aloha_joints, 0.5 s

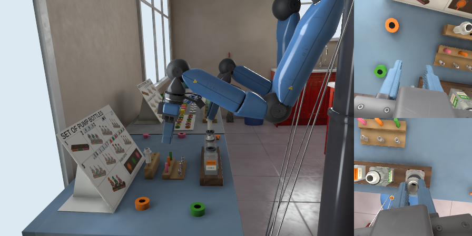R joints -20 -10 130 -2 -100 4, 407 -106 197, 33 9 -94, 26 -97 0, 19. L joints 0 15 104 0 -107 0, 554 216 210, 21 0 -98, 0 -100 0, 40. Torso joints 831. Base. Camera 416 1052 499, 12 -96 -26, -99 -11 -5
[0.002, 0.268, 1.816, 0.003, -1.872, 0.001, 0.43, -0.344, -0.171, 2.264, -0.031, -1.744, 0.073, 0.21, 0.831, 0.000, 0.000, 0.000]

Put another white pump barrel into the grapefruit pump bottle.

[0.002, 0.268, 1.815, 0.003, -1.872, 0.001, 0.43, -0.339, -0.186, 2.238, -0.021, -1.700, 0.074, 0.10, 0.831, 0.000, 0.000, 0.000]
